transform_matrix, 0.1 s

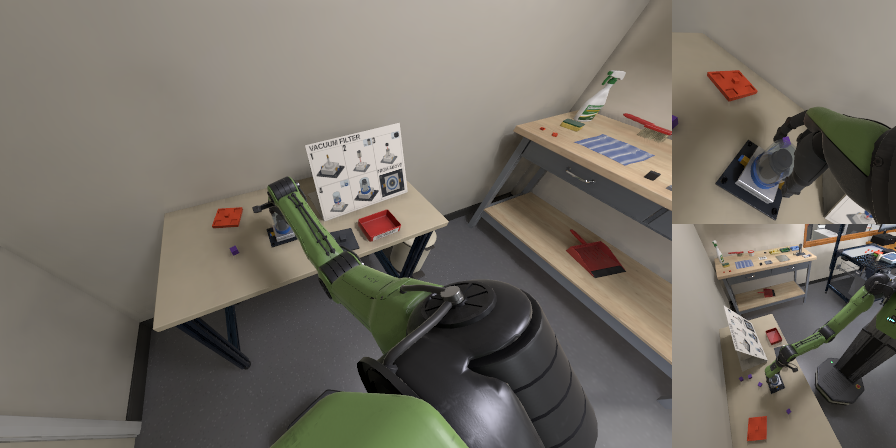R 688 -243 943, 0 0 -100, 97 -22 0, 31, tips -6 15 124, 34 77 126, 6 44 70, -10 41 62. Head -38 48. Camera 112 -49 1544, 53 -41 -74, -62 -79 0
matrix: 0.225 0.974 0.003 0.688 0.974 -0.225 0.000 -0.243 0.001 0.003 -1.000 0.943; gripper: 0.031; thumb: -0.006 0.015 0.124; index: 0.034 0.077 0.126; middle: 0.006 0.044 0.070; ring: -0.010 0.041 0.062
head: -0.664 0.838

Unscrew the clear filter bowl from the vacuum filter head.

matrix: 0.224 0.975 0.003 0.688 0.975 -0.224 0.000 -0.242 0.001 0.002 -1.000 0.942; gripper: 0.040; thumb: 0.014 0.009 0.124; index: 0.015 0.083 0.126; middle: 0.006 0.044 0.069; ring: -0.010 0.041 0.063
head: -0.661 0.838
